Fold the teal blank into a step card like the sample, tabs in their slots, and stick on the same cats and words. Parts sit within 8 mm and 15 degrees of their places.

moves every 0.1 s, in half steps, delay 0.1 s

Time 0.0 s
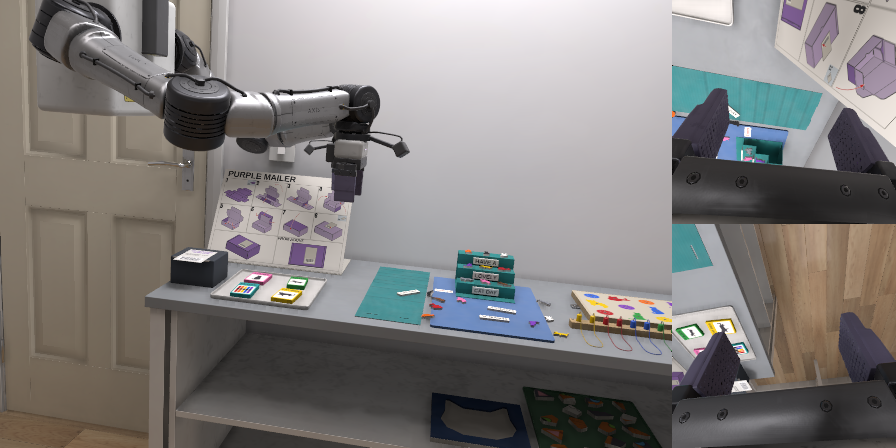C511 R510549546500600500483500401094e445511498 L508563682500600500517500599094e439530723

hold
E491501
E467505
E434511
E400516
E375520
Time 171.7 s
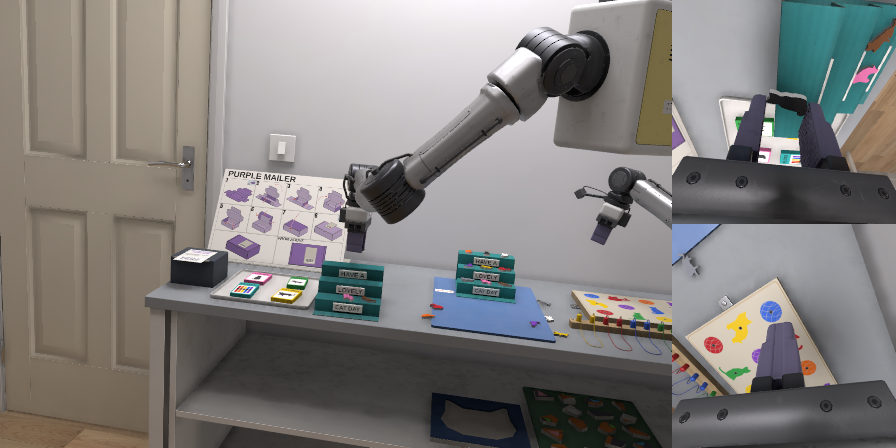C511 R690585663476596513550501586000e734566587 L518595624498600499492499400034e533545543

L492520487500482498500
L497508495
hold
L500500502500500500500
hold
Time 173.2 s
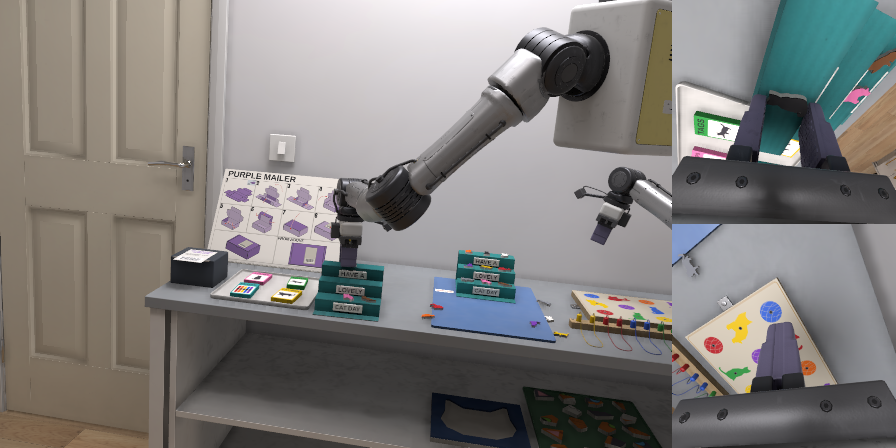C511 R690585663476596513550501586000e734566587 L515603622500600498507498400034e535547544

hold
hold
hold
L500496500
L502486500
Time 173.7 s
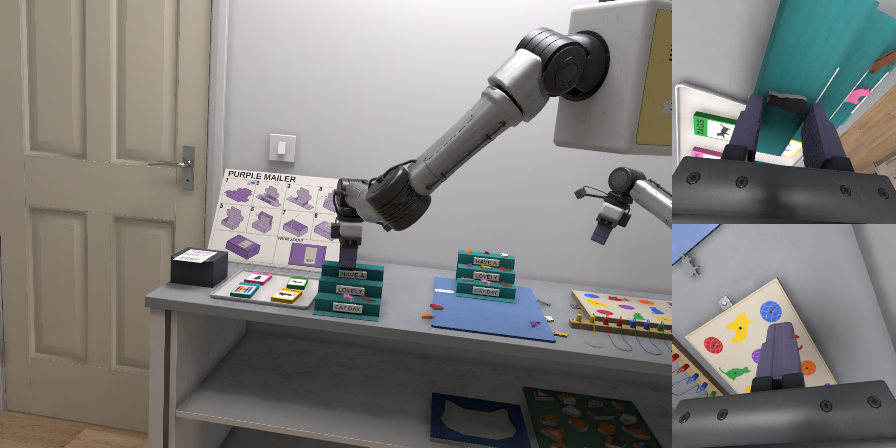C511 R690585663476596513550501586000e734566587 L515603622500600498507498400039e535547544

L506482501
L512490502
L514498500
L510500499
hold
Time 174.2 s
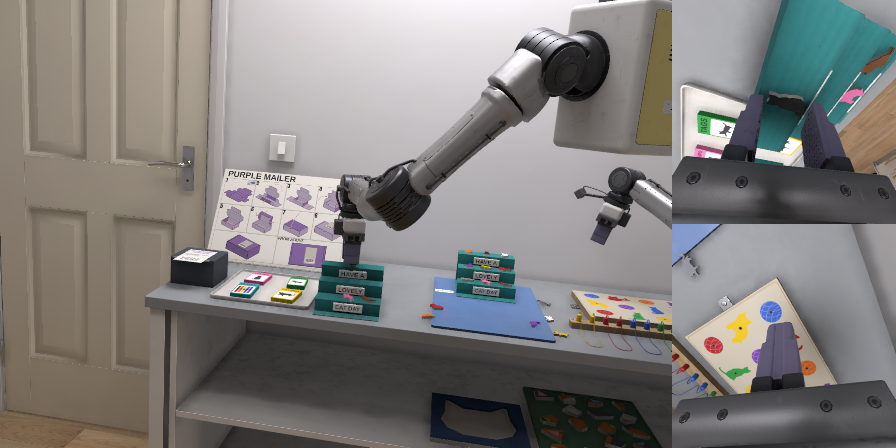C511 R690585663476596513550501586000e734566587 L517601622500600498507498400039e535547543

hold
L500500502500500500471
hold
L500500500
hold
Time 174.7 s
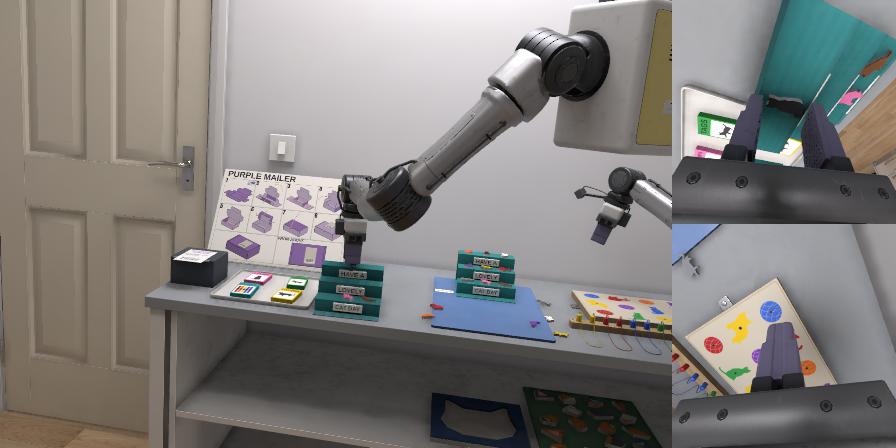C511 R690585663476596513550501586000e734566587 L518601622500600498507498400038e535547543

hold
hold
hold
hold
L500504500
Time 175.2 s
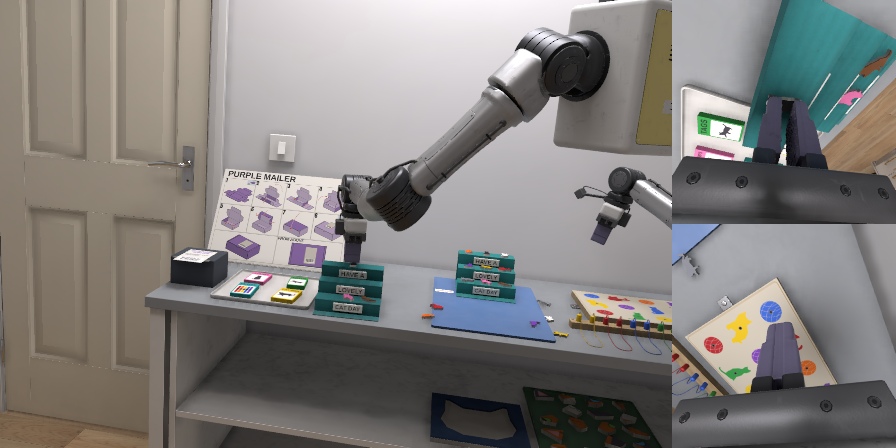C511 R690585663476596513550501586000e734566587 L518601622500600498507498400009e535547543

L500508500
L500510500
hold
hold
L500488500
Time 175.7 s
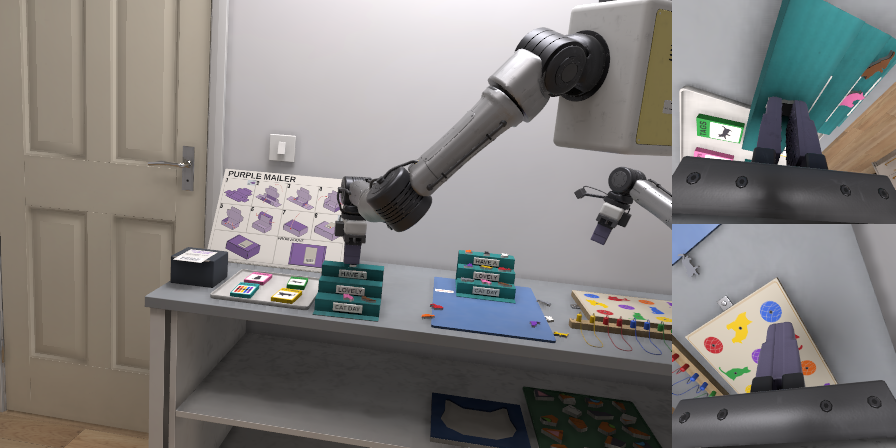C511 R690585663476596513550501586000e734566587 L518602622500600498507498400009e535547544

L502470498500500500523
L508452497e483486490
L522450489500504498500
L553474469501512490500
L586504450502520484500
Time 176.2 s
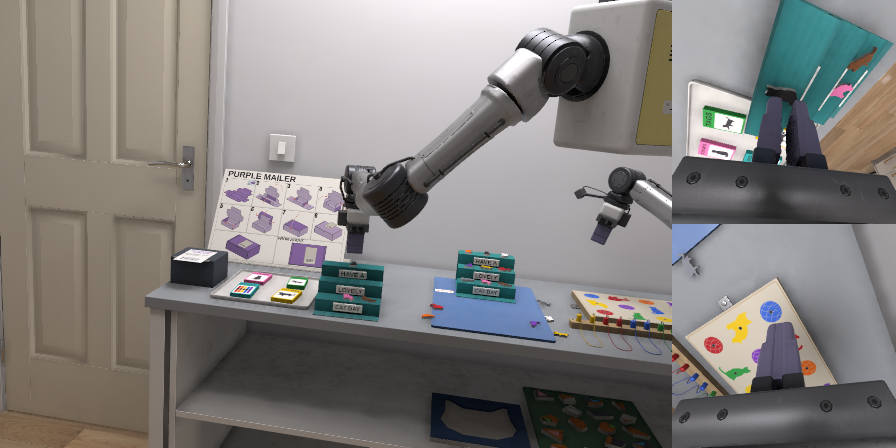C511 R690585663476596513550501586000e734566587 L521593621501600499505499400013e533546539

L604520438503524482500
L606522438503524480500
L601528442503524480500
L599538441503524480500
L588558448501524480500
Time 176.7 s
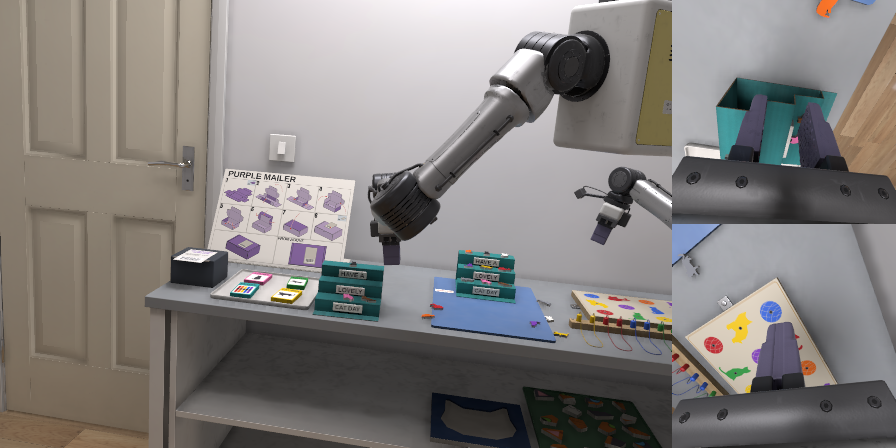C511 R690585663476596513550501586000e734566587 L545597607516599499485502401032e537548525

L573576456499524480500
L553576471500518486500
L535564483499510492500
L517538492
L507512497500502498500
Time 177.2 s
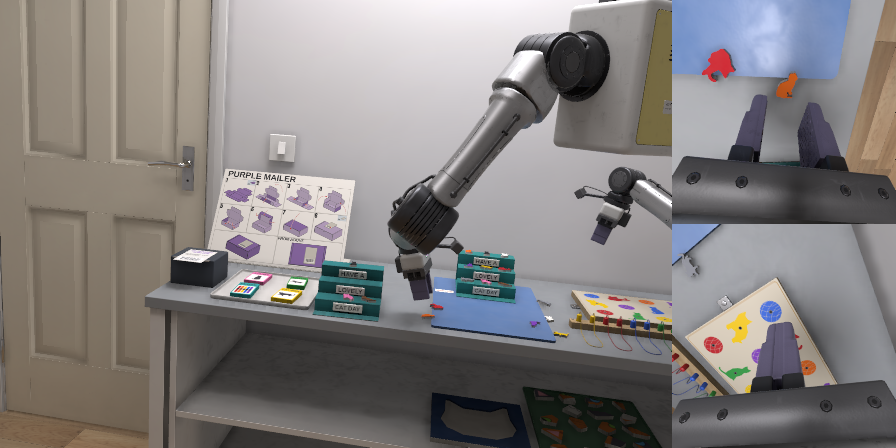C511 R690585663476596513550501586000e734566587 L563616596529595495468505405032e545553519

L500500500
hold
hold
hold
L504512499499502504497
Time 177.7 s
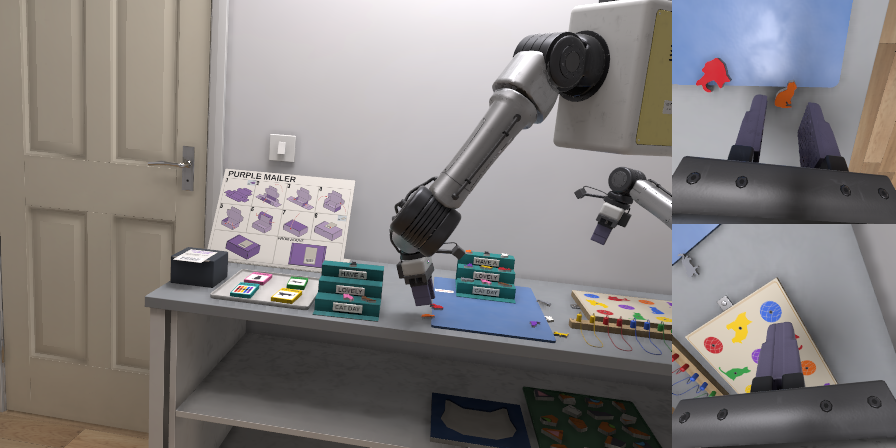C511 R690585663476596513550501586000e734566587 L563616596530595495468506405032e545553519

L508526497501504508496
L510534497501504508500
L510532497499504506500
L508526497499502504497
L504518499
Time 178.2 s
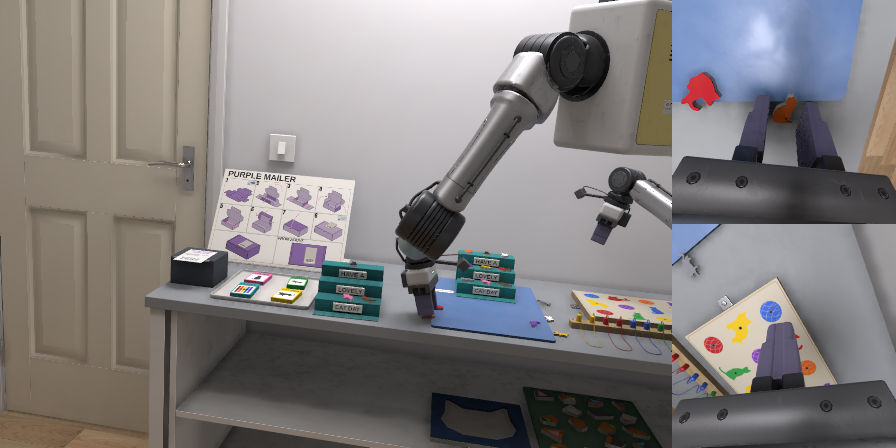C511 R690585663476596513550501586000e734566587 L565624596524597495465504407025e548556520

L502510498500500500497
hold
L500500500500500500497
hold
L500500500500500500497
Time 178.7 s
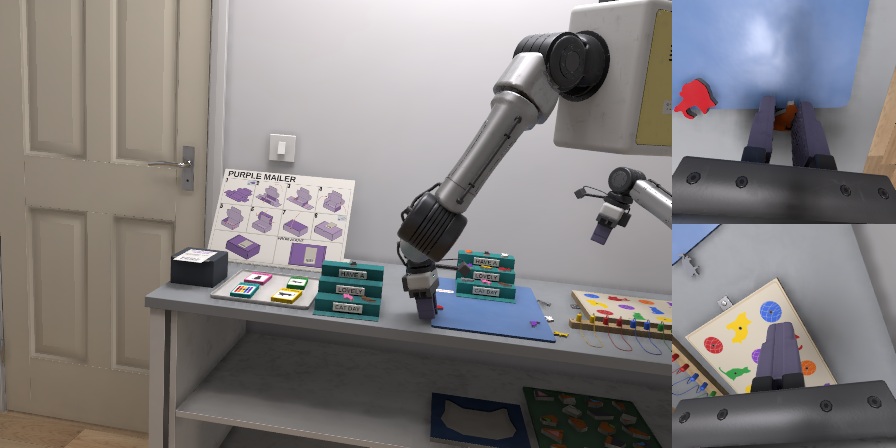C511 R690585663476596513550501586000e734566587 L566625595524597494465503407019e549556520

hold
hold
L500500500500500500496
L500500500500500500509
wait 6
L496484501
L492468503
L483450504
L479438505500492500500
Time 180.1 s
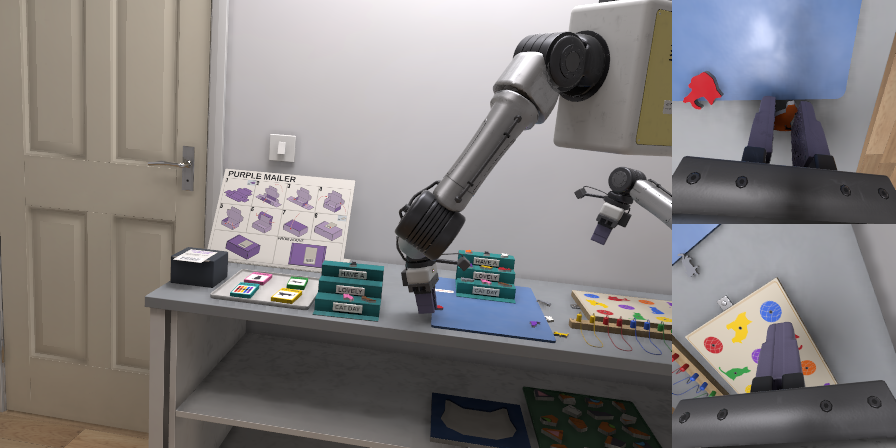C511 R690585663476596513550501586000e734566587 L564619596524597495465504406019e547554519

L468424514501464504500
L456418522501436510500
L443422530498422512500e495494495
L432432535499418510500e497500510
L419450541497416510500e501506522
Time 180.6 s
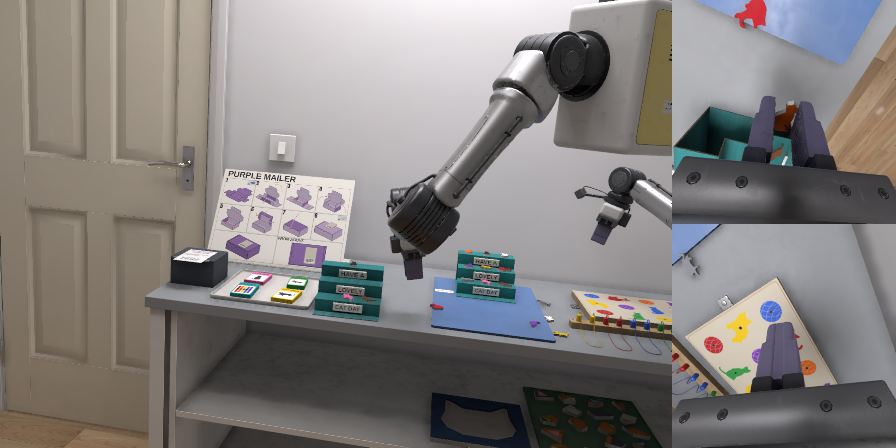C511 R690585663476596513550501586000e734566587 L551599602516598506518503402019e544552518

L411468542494416511500
L407484543492416511500
L407494543493418509500
L405498543491418507500
L405500543489418507500
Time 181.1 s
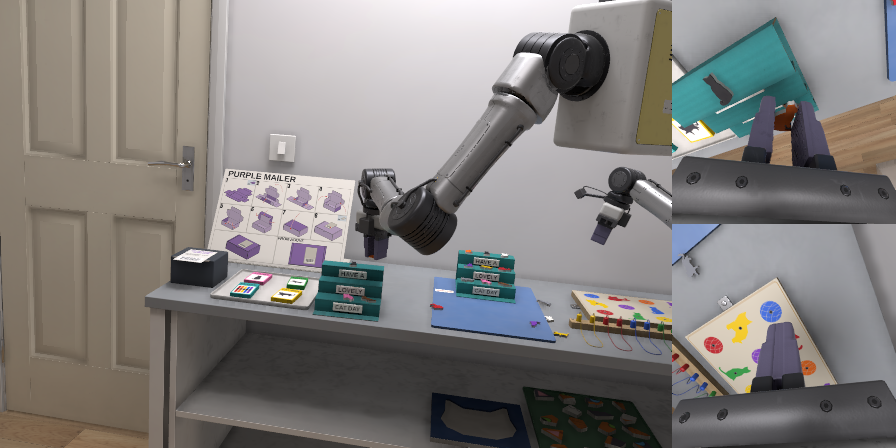C511 R690585663476596513550501586000e734566587 L529594612504600507576501436019e545555528

L405500543489418505500
L411502540489422505500e492492584
L431514531492440503500e491490565
L457526520496462501500
L480522509498482502500
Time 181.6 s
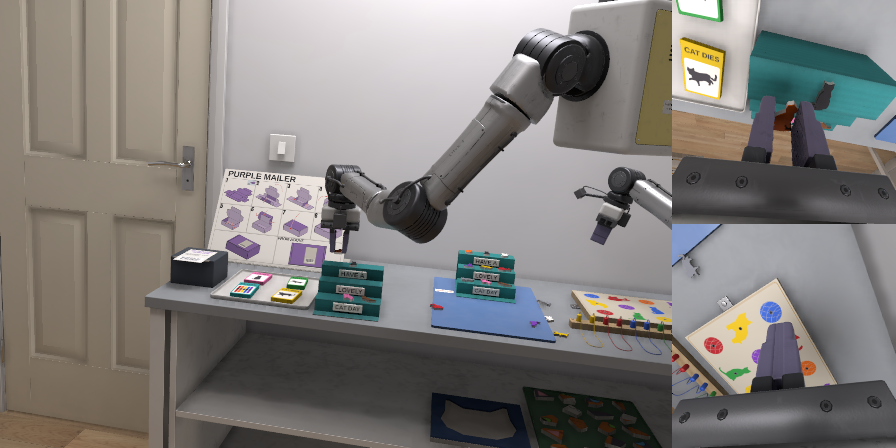C511 R690585663476596513550501586000e734566587 L508596622500600499600500495019e545554548

L495510503
L498502500
hold
hold
hold
L502508502500498498500
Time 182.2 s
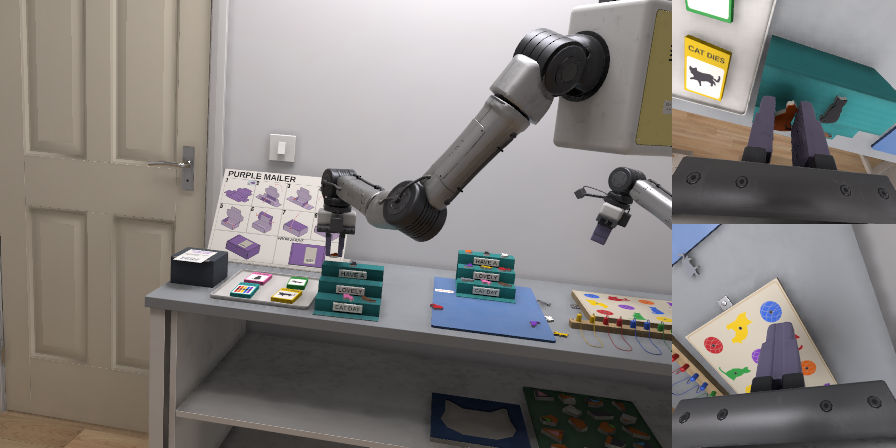C511 R690585663476596513550501586000e734566587 L506598622499600498600501500019e545554551

L501516504500496498500
L501520506502494500500
L501520504
L502518500500498500500
L500514500
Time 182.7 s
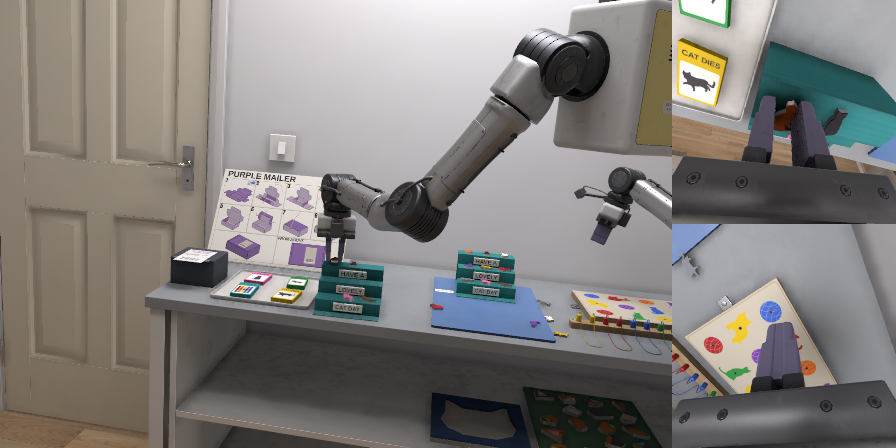C511 R690585663476596513550501586000e734566587 L506602623500600499600500503019e546555552

L500508502
L500506500500500500509
hold
hold
hold
hold
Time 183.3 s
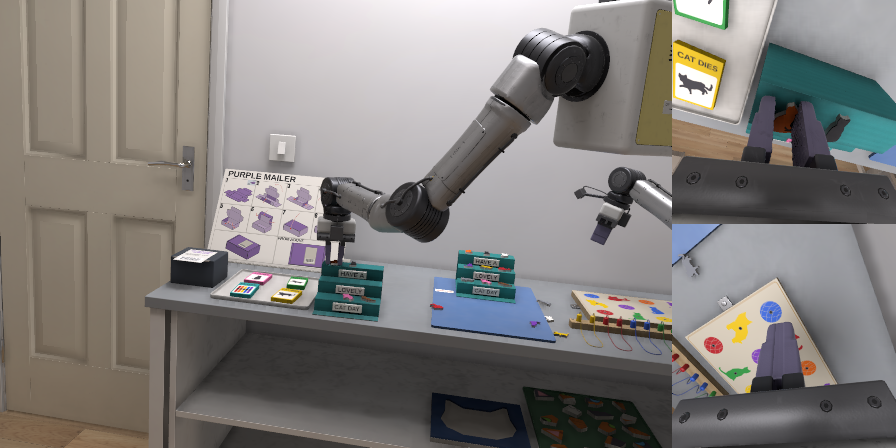C511 R690585663476596513550501586000e734566587 L506603623500600499600500504020e546555553

hold
L500502500500500500507
hold
L500504500
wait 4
L500500500
hold
hold
hold
L500500500500500500510
L500500500500500500505
hold
hold
L500496500
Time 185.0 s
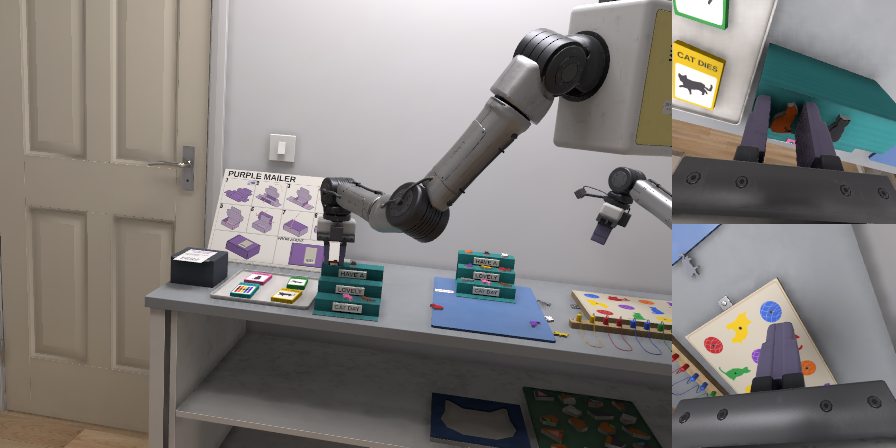C511 R690585663476596513550501586000e734566587 L506603623500600499600500504024e546555553

L500488500
L500484500
hold
hold
L500500500500500500486
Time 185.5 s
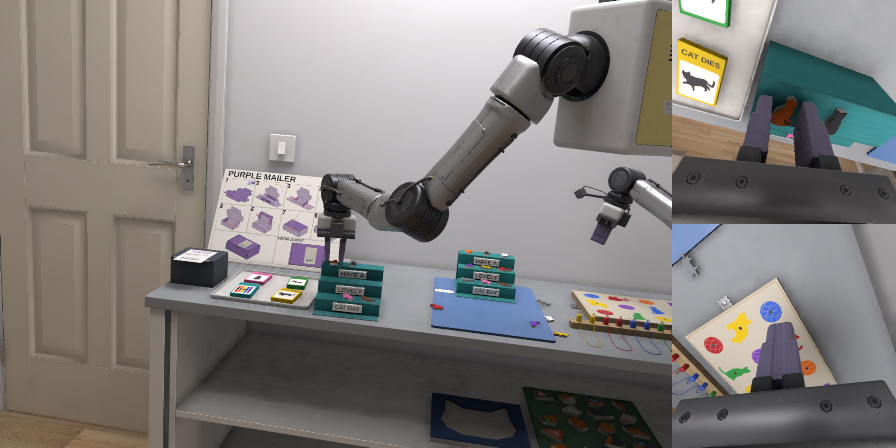C511 R690585663476596513550501586000e734566587 L506601623500600499600500504024e546555552

hold
hold
hold
hold
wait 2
L500504500
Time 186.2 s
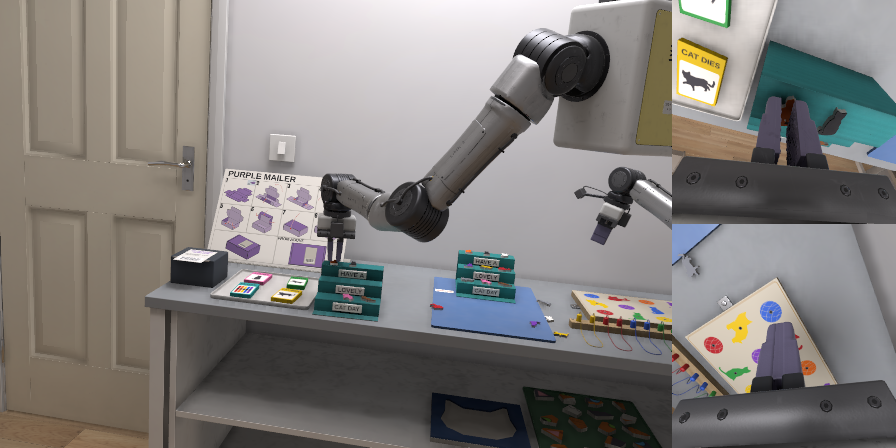C511 R690585663476596513550501586000e734566587 L506601623500600499600500504010e546555552

L500510500
L500510500
hold
hold
L500488498
L502472498500502500538
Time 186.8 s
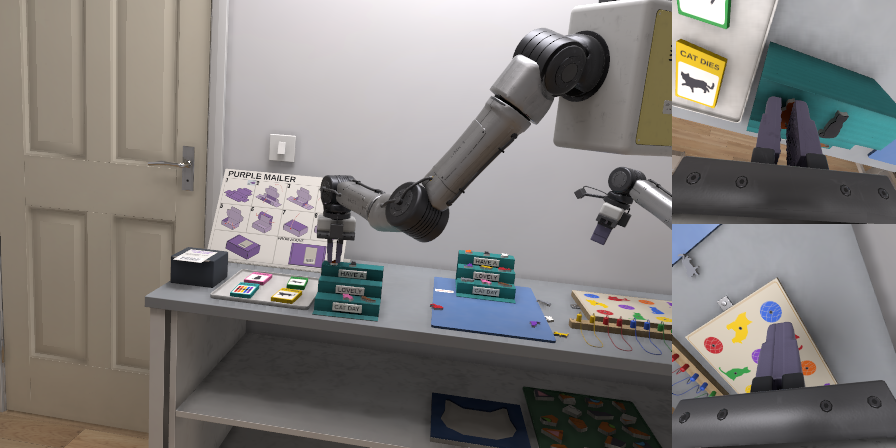C511 R690585663476596513550501586000e734566587 L506602623500600499600500504010e546555553

L508454499500506500500
L520448499500514500500
L547464497500540500500
L572488492500570500500e495502461
L586502490500586500500e494500457
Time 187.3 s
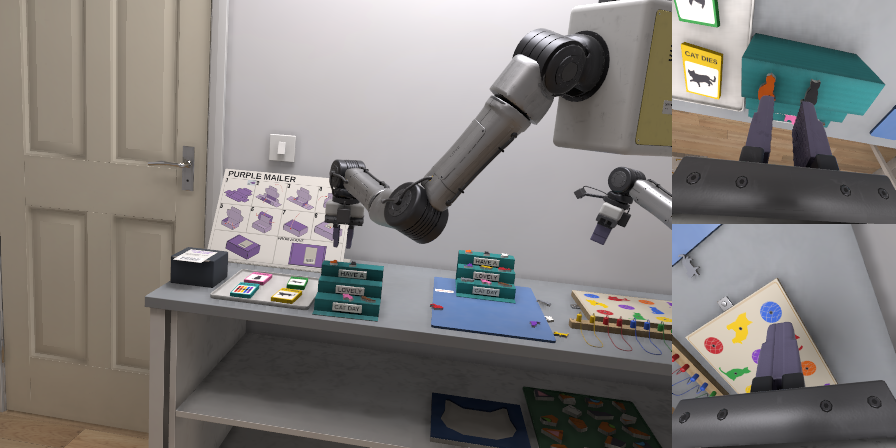C511 R690585663476596513550501586000e734566587 L513592623499600499598500483026e545555549

L587506488500588498500e493500461
L586506490500586498500e495498467
L588506490500586498500e492496473
L588506490500588498500
L586506490500588500500
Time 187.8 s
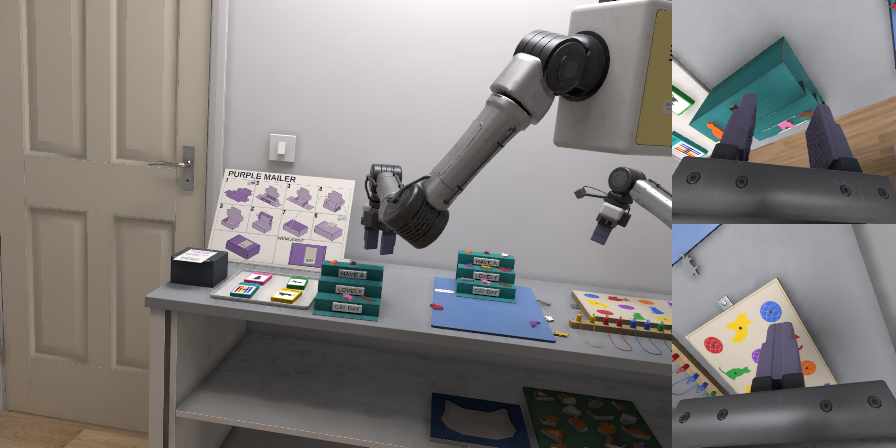C511 R690586663476596513550501586000e734566587 L539593620499600500549500413048e543554538

L586506492500586500500
L588508492500586498500
L586506492500586498500
L586506490500588500500
L586506490498588500500
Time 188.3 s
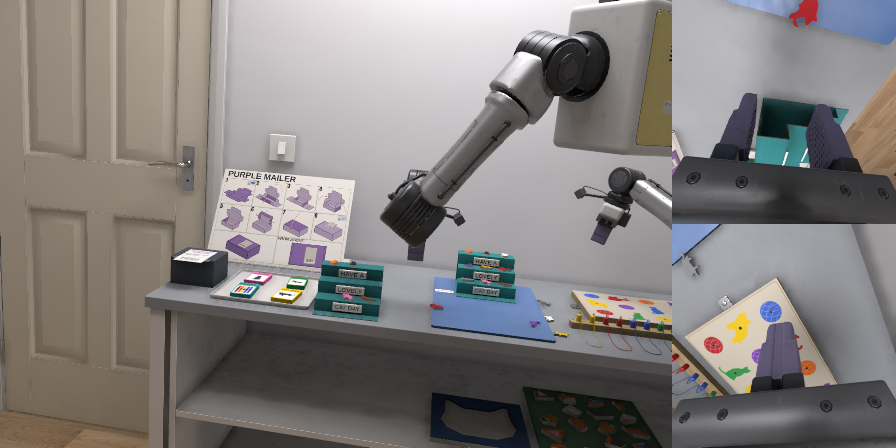C511 R690585663476596513550501586000e734566587 L559595618499600501479500402048e542553537

L586506490498586498500e493494521
L586504492500586498500
L584504492500586500500
L586506490500586500500
L588506490500586498500
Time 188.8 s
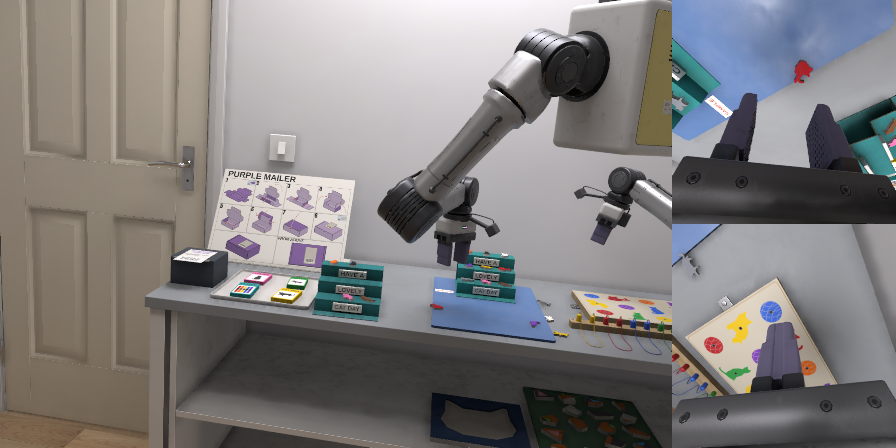C511 R690585663476596513550501586000e734566587 L585596615500600501411500454048e542553545

L586506490500586498500
L586504492500586500500
L586506492500586500500
L586508492498586500500e520500559
L584512490498586500500
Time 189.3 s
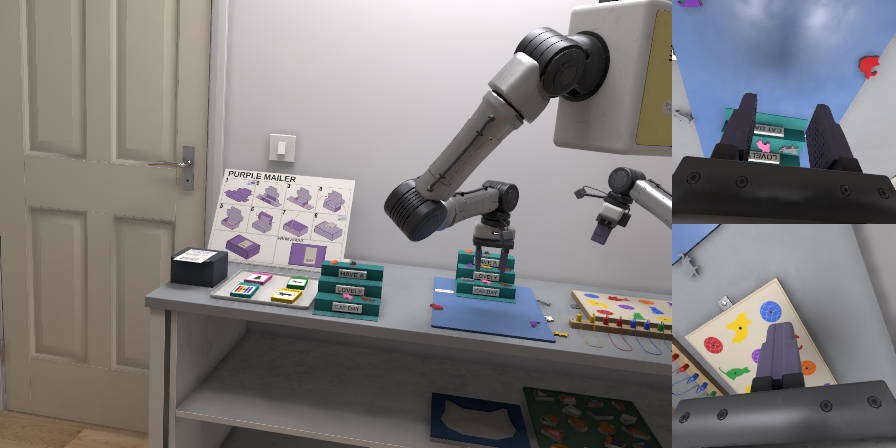C511 R690585663476596513550501586000e734566587 L605598613500600501403500524048e545554555

L584516492500586500500
L584522492500586498500
L582526491500586498500
L578532491500586500500
L578536491500586500500
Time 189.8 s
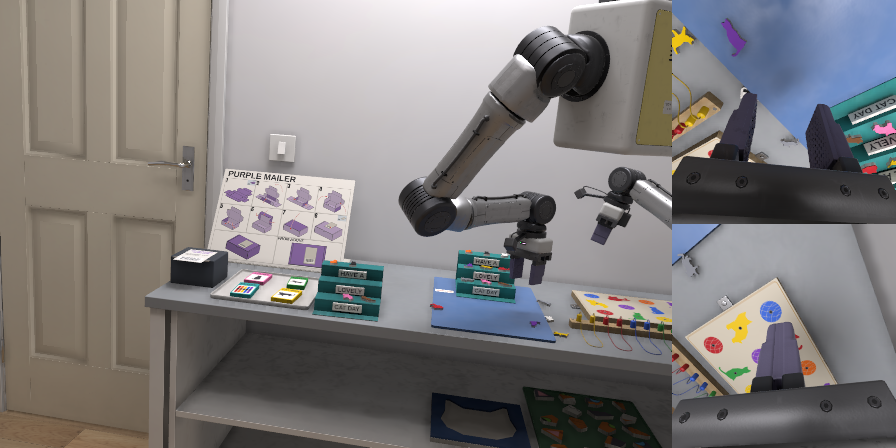C511 R690585663476596513550501586000e734566587 L628604610500600500449500586048e554554570

L578538491500586500500
L574540492500584500500
L555542494500564500500
L535542495500538500500
L514528498500518500500
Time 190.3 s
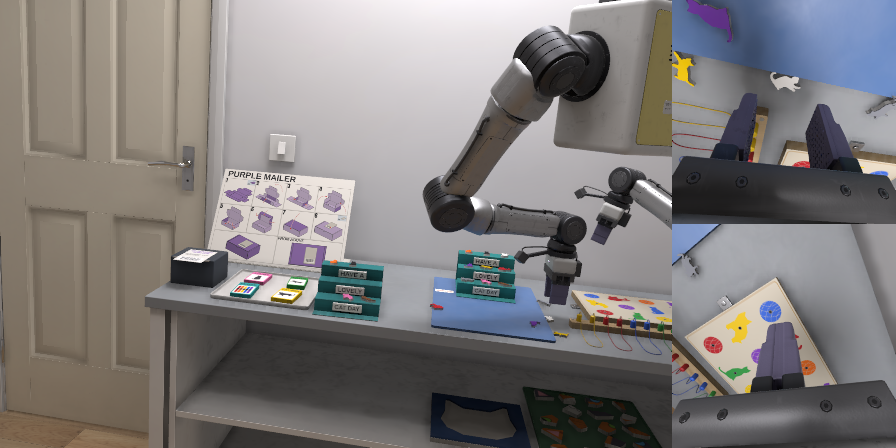C511 R690585663476596513550501586000e734566587 L646616608500600500518500598048e569554585

hold
hold
hold
L502514498500498498497
L502528498500496498496
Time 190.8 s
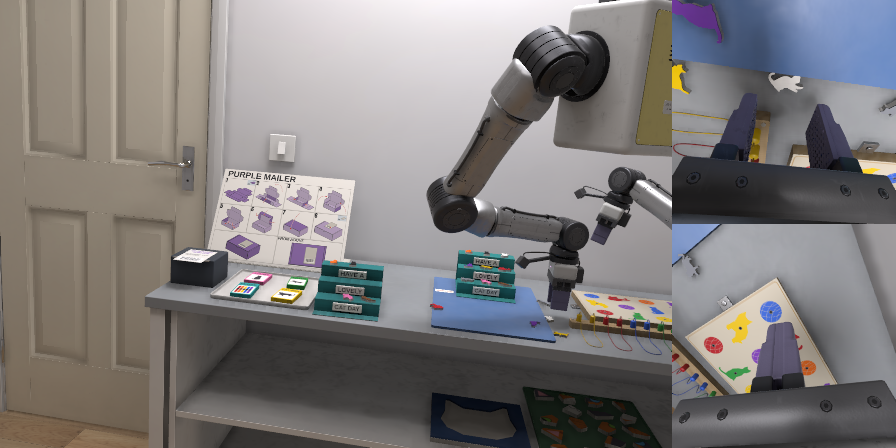C511 R690585663476596513550501586000e734566587 L646617608500600500520500598048e570554585

L502534498
L500532498500496500500e508504497
L500526500
L500518502500500500497
L500508500
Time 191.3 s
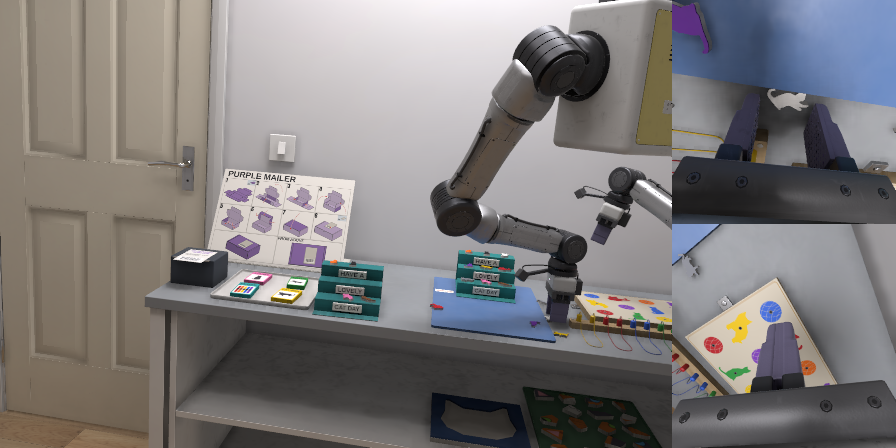C511 R690585663476596513550501586000e734566587 L647625608500600500518500598041e572556583

L500504500500500500497
hold
L502500500500500500497
hold
hold
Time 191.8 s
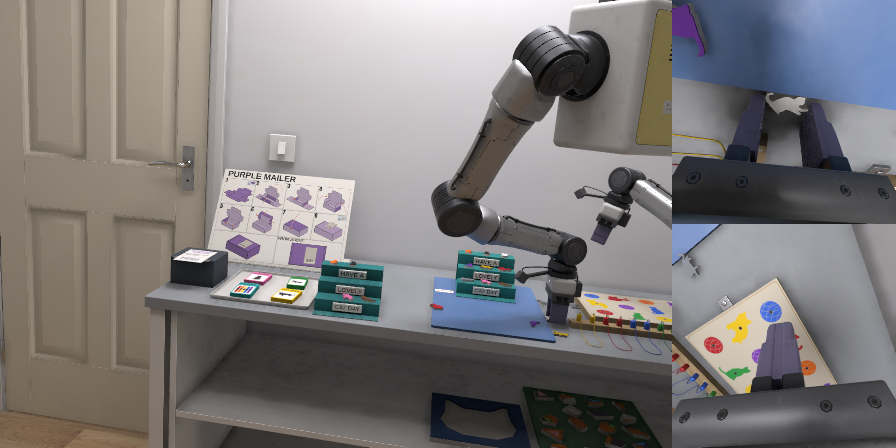C511 R690585663476596513550501586000e734566587 L647626608500600500518500598036e572556583

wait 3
L500484500
L498466500
L492450501
L482440501
L453438505
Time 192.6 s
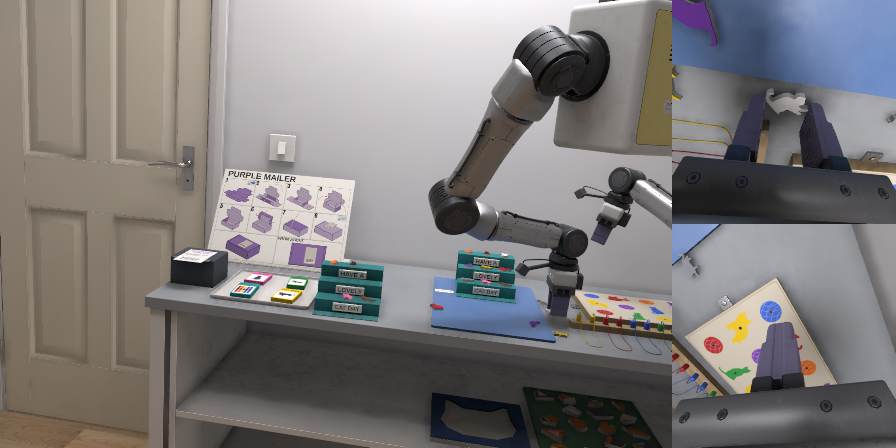C511 R690585663476596513550501586000e734566587 L646618608501600500518500598036e568554585

L422440507498502500500
L400448510498504500500
L392456509500504500500
L390466509500504500500
L388474508500504500500
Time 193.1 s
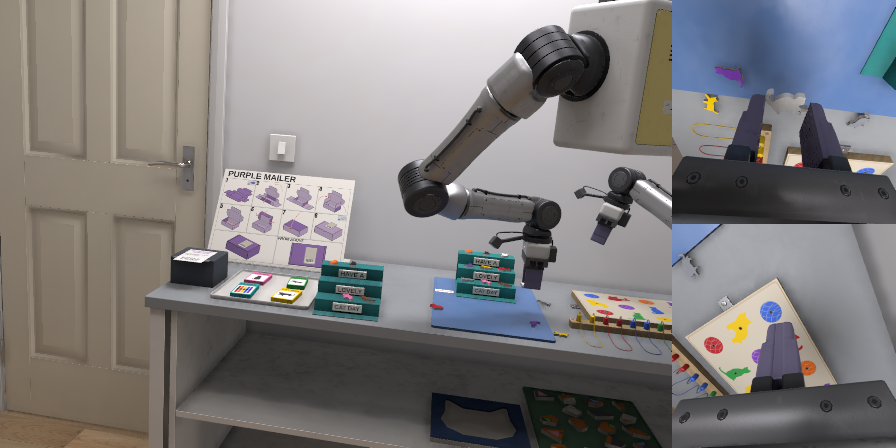C511 R690585663476596513550501586000e734566587 L623604610501600500520500598036e545542581

L387482510500504500500
L385488512500504500500
L385492510498504502500
L385492510498504502500
L387492510500504500500
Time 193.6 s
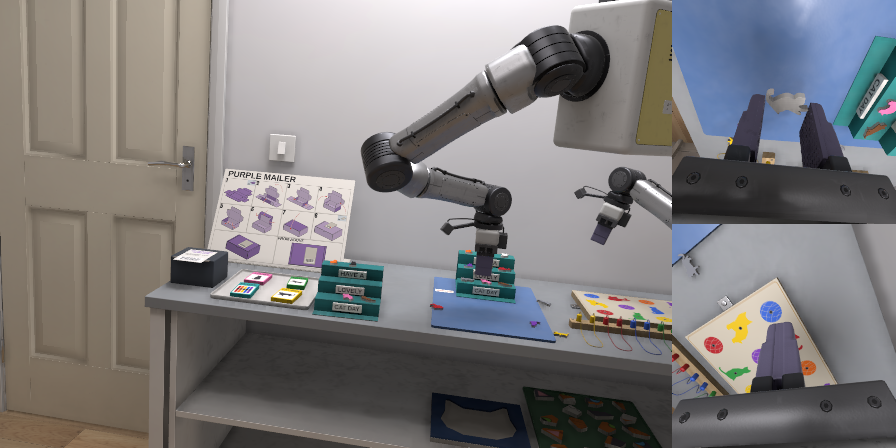C511 R690585663476596513550501586000e734566587 L596600612501600499524500597036e528531572

L385492510500504500500e450444456
L385492510500504500500e455446459
L385490510
L385490510500504500500
L385490510500504502500
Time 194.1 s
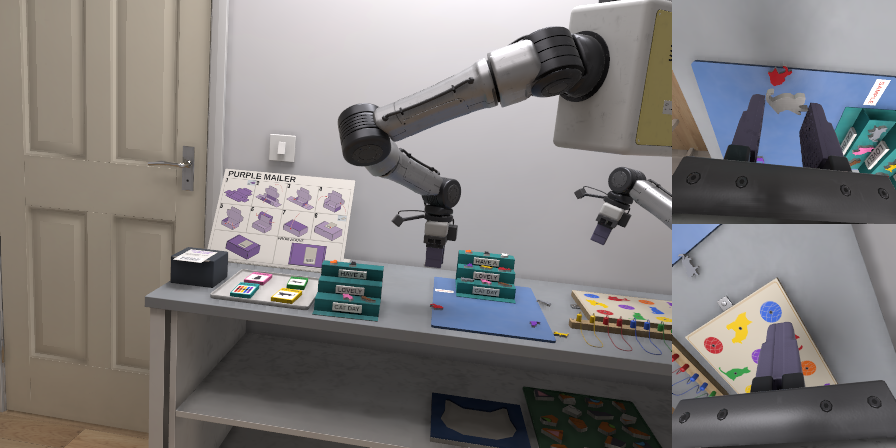C511 R690585663476596513550501586000e734566587 L563597615501600499527500596036e514515558

L387492510500504502500
L392494509500504500500
L416508506
L447520505
L477520503
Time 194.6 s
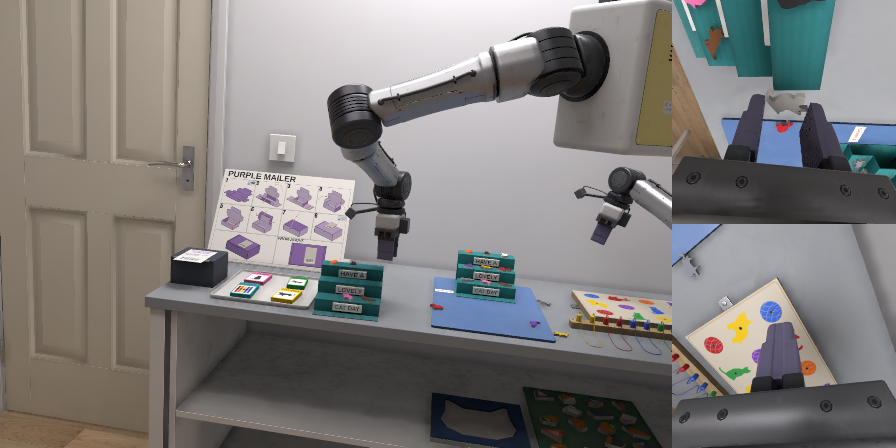C511 R690585663476596513550501586000e734566587 L536597617501600499531501595036e511510552

hold
hold
L500500500
hold
L499506506
L499512510500500502500
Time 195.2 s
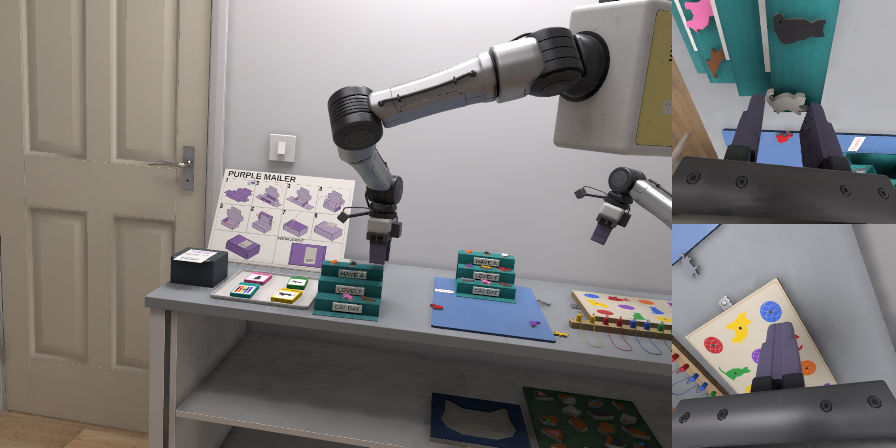C511 R690585663476596513550501586000e734566587 L535599618501600499531501595036e511510552

L501516510
L501516506
L500516502
L500514500
hold
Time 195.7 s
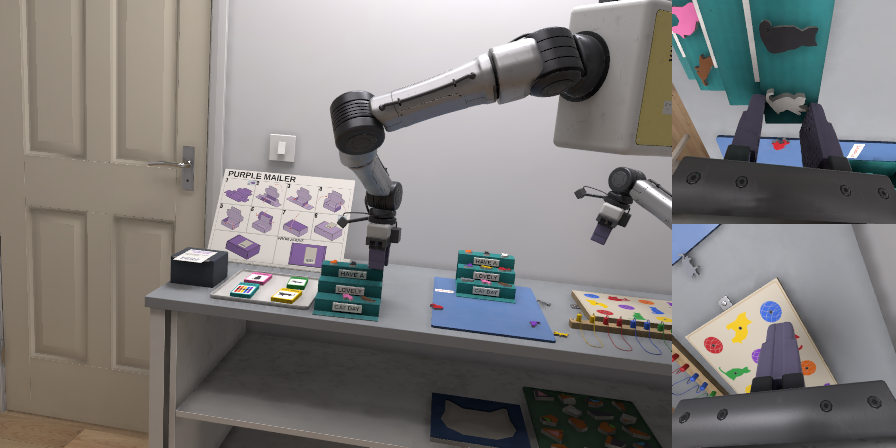C511 R690585663476596513550501586000e734566587 L535603619500600499531501595036e512512555

hold
L500502500
hold
L500502500500500500497
hold
hold
L500502500
hold
L500504500
hold
hold
hold
hold
L500500500
hold
hold
hold
L500500500500500500505
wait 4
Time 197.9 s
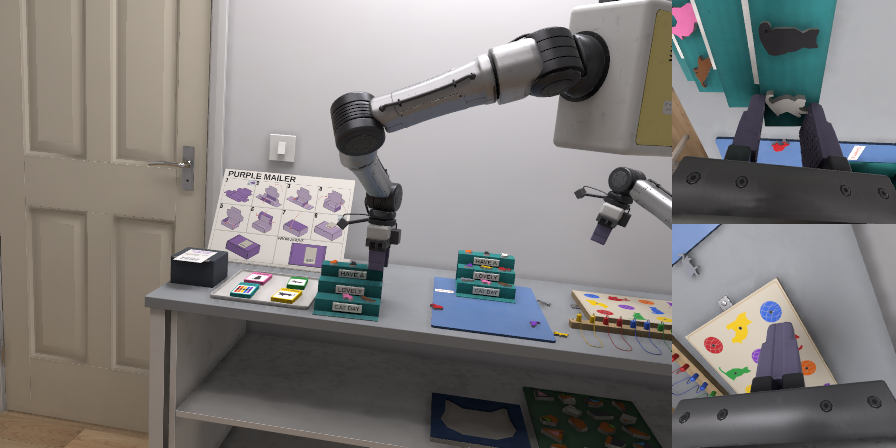C511 R690585663476596513550501586000e734566587 L535604619500600499530501595039e512513555

hold
L500496500
L500482500
L504466501500502500511
L514450498500504500500
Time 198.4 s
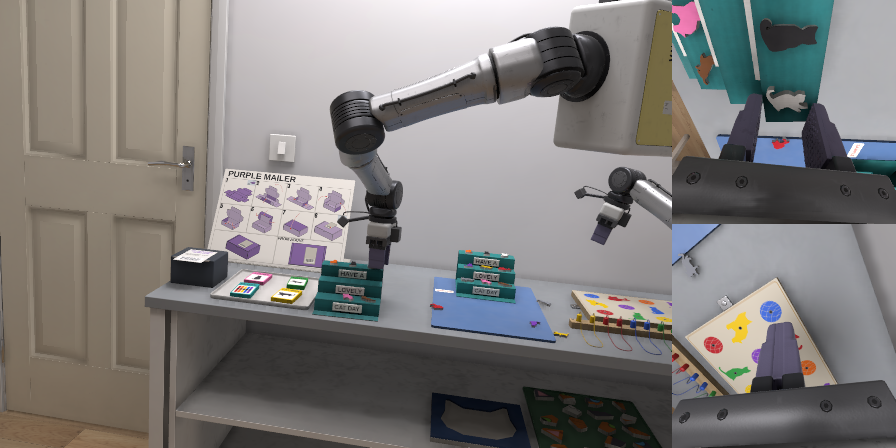C511 R690585663476596513550501586000e734566587 L535600620500600499531501595040e512511554

L537454493498510500500
L577482485496524501500
L610508479496538501500
L624518479496542501500
L623516489495542503500
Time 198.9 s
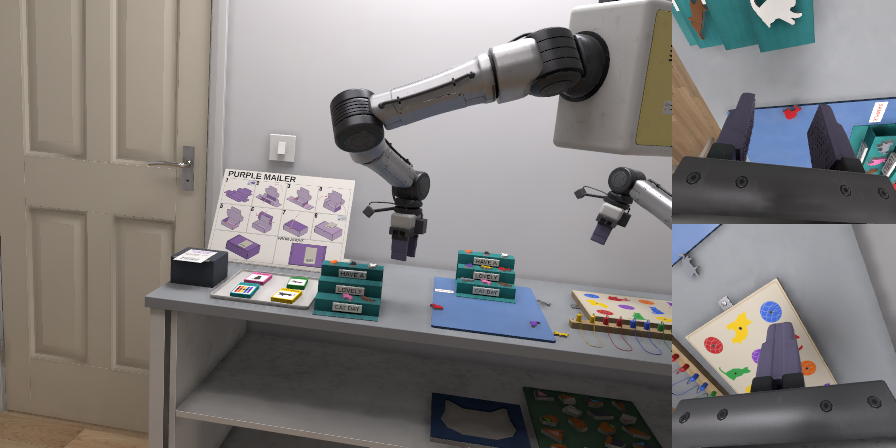C511 R690585663476596513550501586000e734566587 L556596616498600497553504585051e513513558

L622514505495542503500e539534578
L622510521496542501500
L620506535498542502500
L617506541497542504500
L615506545497542504500
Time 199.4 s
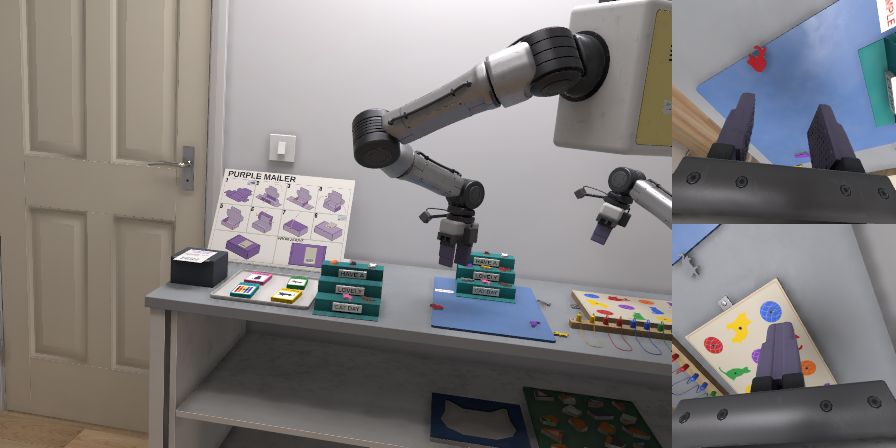C511 R690585663476596513550501586000e734566587 L585598620494600496579508561051e524521576

L615504547497542504500
L615504547497542504500
L617506545499542504500
L615508545499542504500
L615514543499542504500
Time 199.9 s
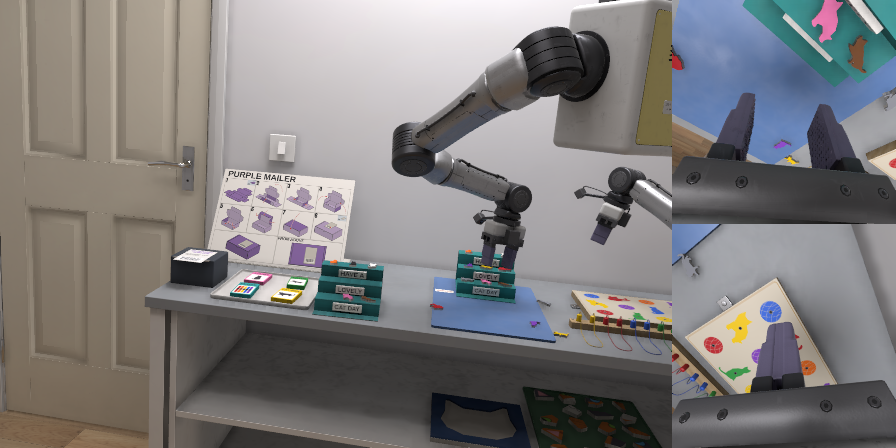C511 R690585663476596513550501586000e734566587 L618600634487599497597513523051e553527605

L616524539499542504500
L615536532499542504500
L611546526501542504500
L596552522501536504500
L566554516502526502500
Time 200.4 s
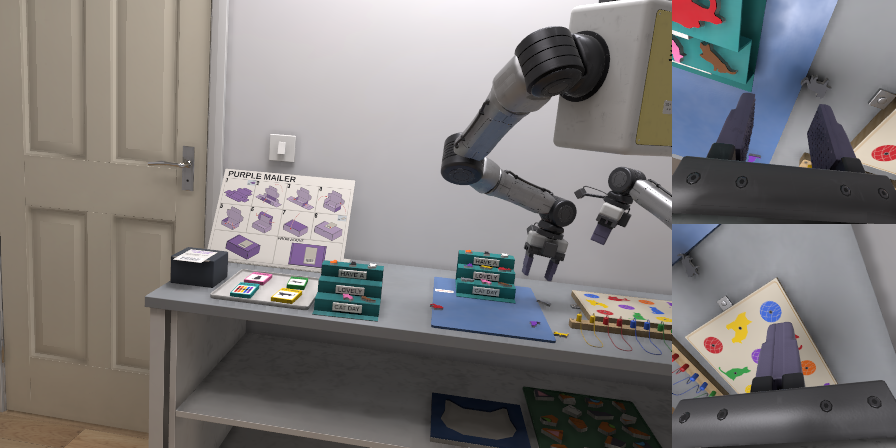C511 R690585663476596513550501586000e734566587 L648610642483599502598517486051e586532614

L535546509502516500500
L512526504
L502508502
L498500500500500500500
L498500500
